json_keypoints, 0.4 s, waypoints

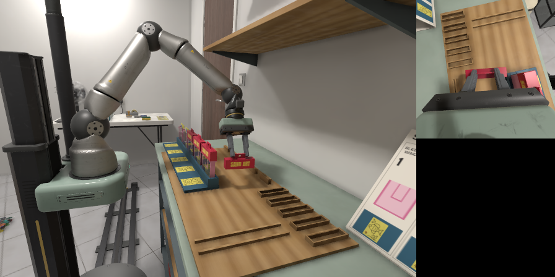R 519 -167 136, -5 -53 -84, -100 10 0, 39. Base. Camera 221 -783 364, 28 93 -26, 96 -28 3
{"arm": {"points": [524.9, -102.4, 237.1, 548.2, -169.3, 135.9, 489.6, -163.8, 135.8]}, "base": [0.0, 0.0, 0.000]}

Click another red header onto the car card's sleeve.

{"arm": {"points": [498.4, 5.0, 267.3, 545.5, -44.9, 165.8, 499.3, -63.7, 165.8]}}
